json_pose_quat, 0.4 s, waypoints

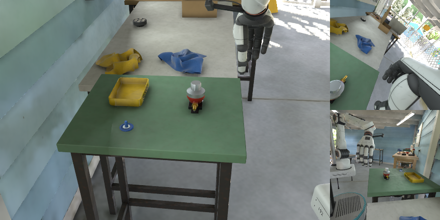R 269 -467 1002, -1 0 -100, -35 -94 0, 71, tips 21 20 176, 30 113 178, 6 113 178, -18 114 173, -39 117 155. Camera 602 472 1458, -8 -84 -54, -99 12 -4
{"arm": {"position": [0.269, -0.467, 1.002], "rotation": [0.000, -0.984, 0.176, 0.004], "gripper": 0.071, "thumb": [0.021, 0.020, 0.176], "index": [0.030, 0.113, 0.178], "middle": [0.006, 0.113, 0.178], "ring": [-0.018, 0.114, 0.173], "little": [-0.039, 0.117, 0.155]}}

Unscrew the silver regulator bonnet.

{"arm": {"position": [0.326, -0.469, 0.998], "rotation": [0.000, -0.912, 0.410, 0.005], "little": [-0.039, 0.116, 0.155]}}
